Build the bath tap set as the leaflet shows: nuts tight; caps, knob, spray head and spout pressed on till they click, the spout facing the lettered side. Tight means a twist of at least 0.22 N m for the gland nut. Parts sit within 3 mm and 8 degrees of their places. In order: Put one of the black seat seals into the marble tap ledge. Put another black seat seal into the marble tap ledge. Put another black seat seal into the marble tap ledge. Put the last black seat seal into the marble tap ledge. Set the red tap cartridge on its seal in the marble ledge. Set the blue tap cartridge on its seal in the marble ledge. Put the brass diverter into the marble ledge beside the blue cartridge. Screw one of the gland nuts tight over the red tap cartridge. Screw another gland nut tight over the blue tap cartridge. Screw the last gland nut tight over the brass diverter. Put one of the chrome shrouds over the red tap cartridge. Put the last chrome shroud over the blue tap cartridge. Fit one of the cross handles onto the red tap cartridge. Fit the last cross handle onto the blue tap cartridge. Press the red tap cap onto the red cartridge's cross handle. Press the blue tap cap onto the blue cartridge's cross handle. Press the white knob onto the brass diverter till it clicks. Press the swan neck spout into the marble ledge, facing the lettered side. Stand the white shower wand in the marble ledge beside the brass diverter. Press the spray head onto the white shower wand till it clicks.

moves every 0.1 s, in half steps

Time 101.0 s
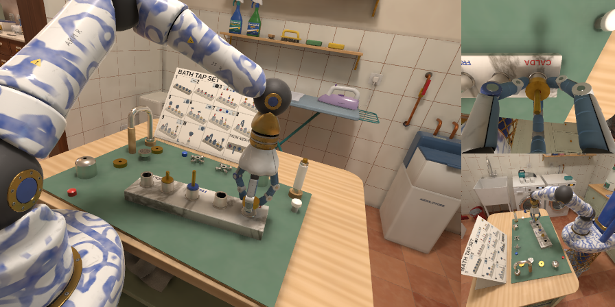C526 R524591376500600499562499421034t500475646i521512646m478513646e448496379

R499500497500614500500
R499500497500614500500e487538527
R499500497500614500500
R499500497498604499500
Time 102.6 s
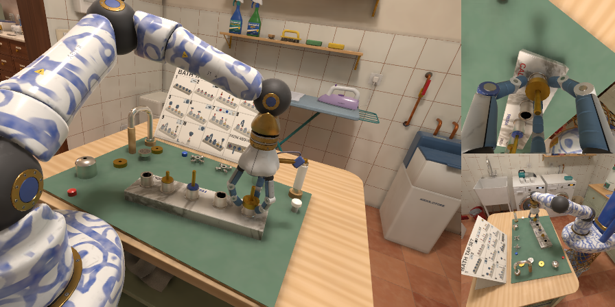C526 R524591376500600499456499410042t500470646i523514646m474515646e445506386

Ri503501500
hold
R501498498500492500500t500499500i502501500
R500498500500454500500i502501500e500490494
R498500499500414500500
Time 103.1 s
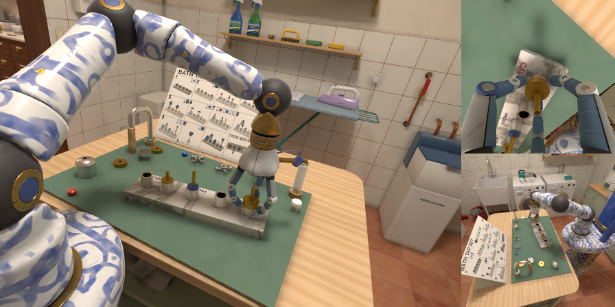C526 R524591376500600499468499405046t500469646i526516646m473515646e446505385

R498500499500392500500m500501500
R500498500500388500500e510464476
R502498501500386500500
R500500500499386502500
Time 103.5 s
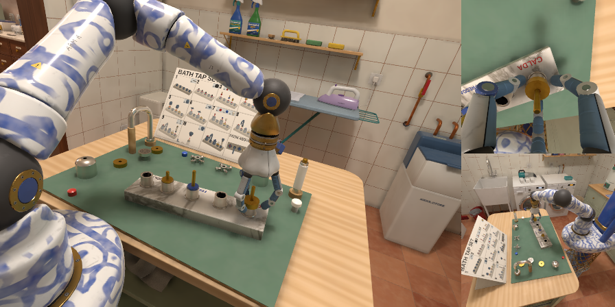C526 R524591376501600499535499406047t500469646i527516646m473516646e447498380

R500500500499386502500e513468473
R500498500500386500500
R500498500500388500500
R500498500500388500500e514470469
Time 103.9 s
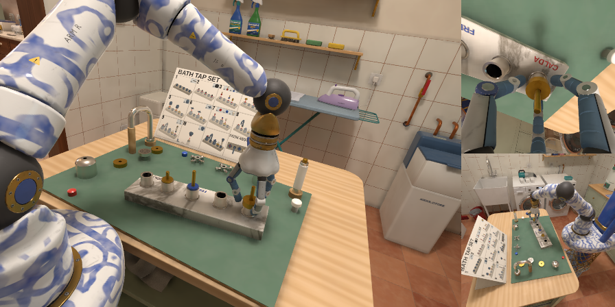C526 R524591376501600499596499472047t500469646i527516646m473516646e451491374

R500500500500388500500
R498500499500388500500
R500498500500388500500
R500498500497388501500e516480470
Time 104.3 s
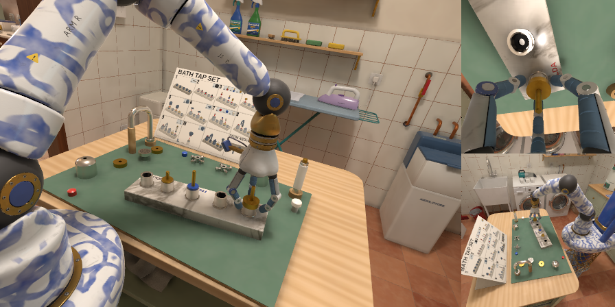C526 R524591376501600499586500550047t500469646i527516646m473516646e454485366

R500498500497386501500
R500500500500386500500
R500500500500388500500e518484470
R500498500499388502500
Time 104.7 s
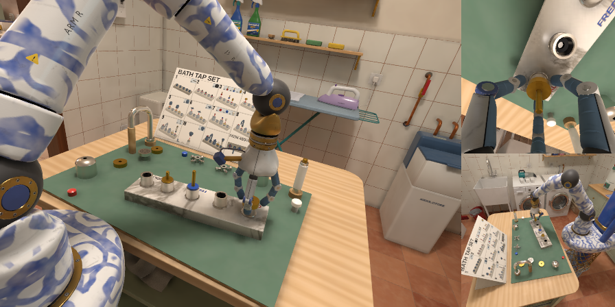C526 R524591376501600499522501597047t500469646i527516646m473516646e458481360

R499498502499386502500
R500498500500386500500e515490473
R500500500500388500500
R500500500500388500500
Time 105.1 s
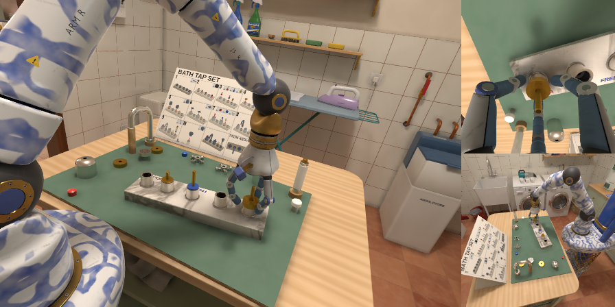C526 R523590376501600499444501583047t500469646i527516646m473516646e462479354

R500498500499388502500
R498498499499388502500
R500500500500388500500
R500500500500396500500t500503500i499499500m502498500e512494483
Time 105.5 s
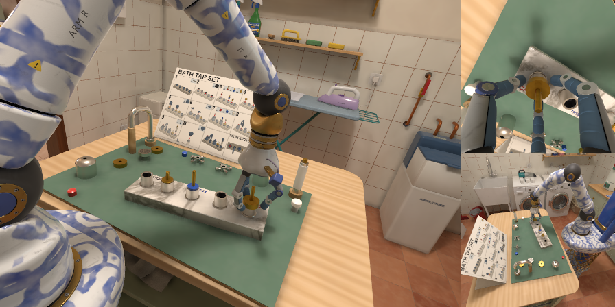C526 R524590376501600499401501516047t500469646i527516646m473516646e465477348

R500500500500432500500t500505500i497498500m504497500
R500500500
R500500500500496500500t500505500i497498500m504498500
Rt500505500i497498500m504498500
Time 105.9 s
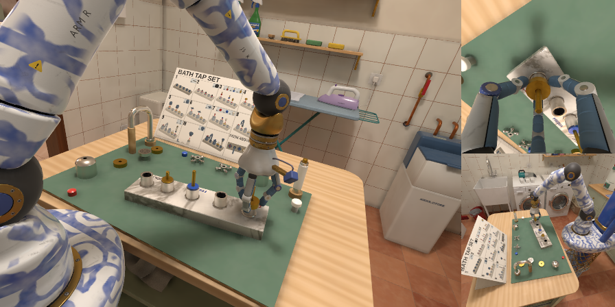C526 R524590376501600499401501486039t500473647i524514646m477514647e466477347

Rt500499500i497498500m500500499
Rt500506498i494496498m507496497
Rt500518492i479488490m522487489
Rt500525488i473485484m529483483
Rt500523489m527484484
R499498497500508500500
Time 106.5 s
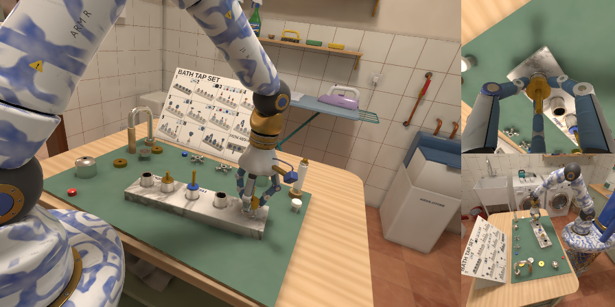C526 R524590376501600499401501486034t500475646i522513646m479512646e466477347

R499498497500546500500
R499498497500588500500t500524489i473484484m528483483
R501498498500610500500t500527486i470482480m531482479
R500498500500614500500t500529484i467480477m534480476e481508527
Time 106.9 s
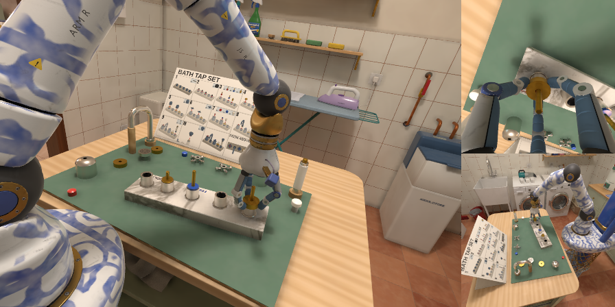C526 R524590376500600499411501546034t500476646i522513646m479513646e465477350

R498498499501616498500t500530483i466479475m536479474
R498498499501614498500
R499498497500614500500m535479474
R498498499500614500500e481514534
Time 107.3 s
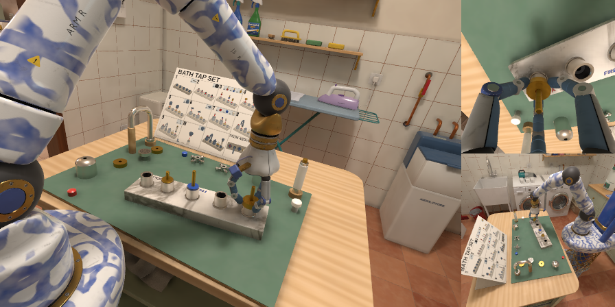C526 R524591376501600499473501596034t500476646i522513645m479513646e461479355

R498498499500614500500
R498498499500614500500
R500498500500614500500
R500498500501614498500e480518536
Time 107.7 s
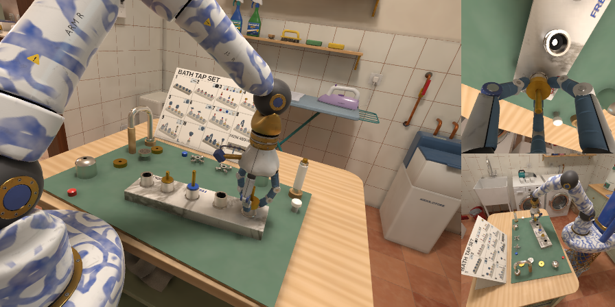C526 R524591376500600499553501585034t500476646i522513645m479513646e457482362

R500498500501614498500
R500498500501614498500
R500498500500614500500e481526534
R500498500500612500500
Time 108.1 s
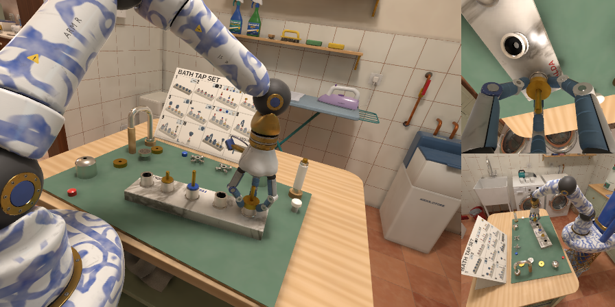C526 R523591376500600499596500529034t500476646i522513646m480513646e453487369

R500500500501612498500
R500500500501606498500e482530534
R502498501500570500500
Rt500528485i467481477m530478478
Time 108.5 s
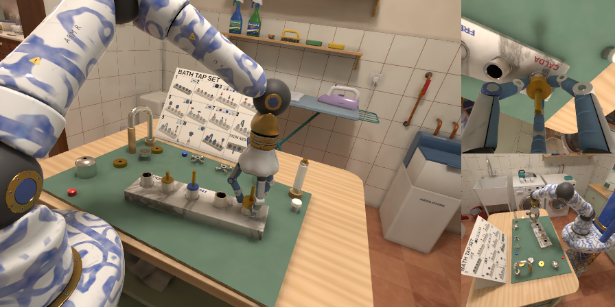C526 R523591376500600499592499460034t500476646i523512646m481514646e450492375

Rt500529484i465481476m531477476
Rt500530483i464481474m532476475
R502498501501506498500
R502498501501538498500
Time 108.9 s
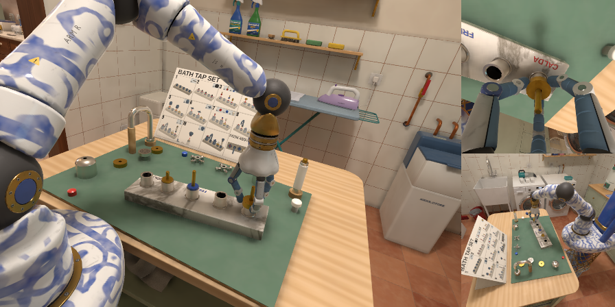C526 R523591376501600499590499456034t500476646i523512645m480513646e450492375

R502498501500566500500
R502498501498554499500
Ri463482474m531475475
Ri462484475m530473475
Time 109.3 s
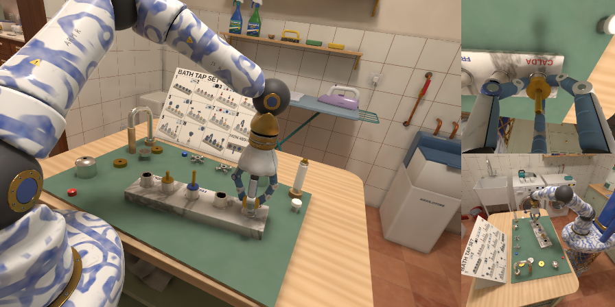C526 R523591376501600498573499431034t500475646i524509645m482515646e448495378

hold
R503498499500506500500
R503498499500540500500i462486475m529471475e496516513
R503500499501568498500
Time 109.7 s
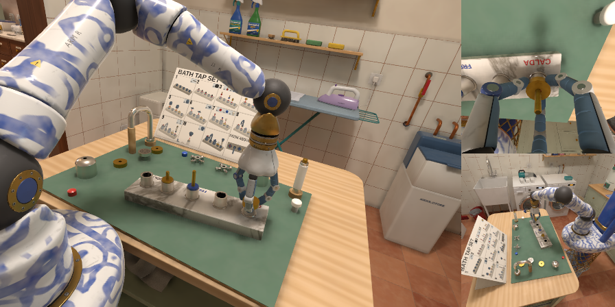C526 R523591376500600499559499420034t500476646i524508645m482517646e448496379

R503498499501554498500i461489475m528469475
R501498498500524500500m527467474
Ri460492475m526465474
hold
Rt500524488i467491481m523472480
